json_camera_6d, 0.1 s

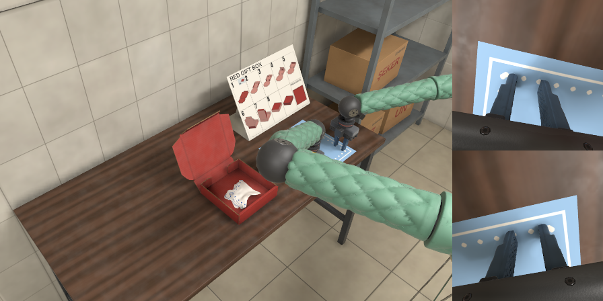R 495 -22 1798, 0 74 68, 67 50 -55, 29. L 327 80 1688, 0 74 68, -68 -50 54, 28. Base. Camera 1214, 0 -74 -68
{"right": {"position": [0.495, -0.022, 1.798], "rotation": [0.740, -0.455, 0.495, 0.673, 0.500, -0.546], "gripper": 0.029}, "left": {"position": [0.327, 0.080, 1.688], "rotation": [-0.737, 0.458, -0.497, -0.676, -0.497, 0.544], "gripper": 0.028}, "base": [0.000, 0.000, 0.000]}

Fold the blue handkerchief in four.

{"right": {"position": [0.500, -0.016, 1.797], "rotation": [0.740, -0.455, 0.495, 0.672, 0.500, -0.546], "gripper": 0.029}, "left": {"position": [0.330, 0.087, 1.688], "rotation": [-0.738, 0.457, -0.497, -0.675, -0.496, 0.546], "gripper": 0.028}, "base": [0.000, 0.000, 0.000]}
